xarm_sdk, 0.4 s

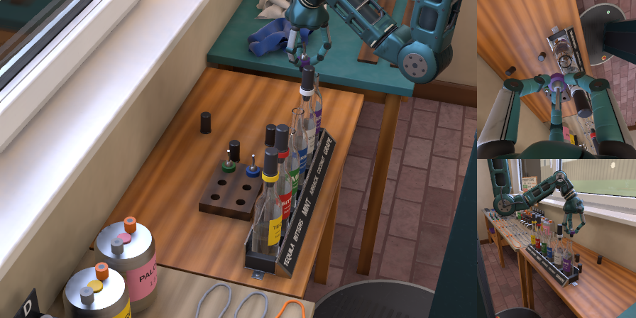R 375 -82 268, 1 1 -100, -74 67 0, 25, tips 0 -20 151, 20 12 152, -16 10 152. Base. Camera -208 1405 1174, 36 -71 -60, -88 -46 3
arm.set_servo_cartesian([374.8, -81.6, 268.2, 180.0, 0.6, -132.3])
arm.set_gripper_position(142)
arm.move_thumb(0.0, -19.7, 151.4)
arm.move_index(20.2, 11.6, 152.2)
arm.move_middle(-16.5, 9.5, 152.1)
base.move(0.0, 0.0, 0.0)

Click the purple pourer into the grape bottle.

arm.set_servo_cartesian([353.7, -102.3, 267.5, 180.0, 0.1, -136.3])
arm.set_gripper_position(58)
arm.move_thumb(0.0, 6.0, 136.6)
arm.move_index(-14.8, -7.3, 126.3)
arm.move_middle(18.5, -8.5, 126.0)
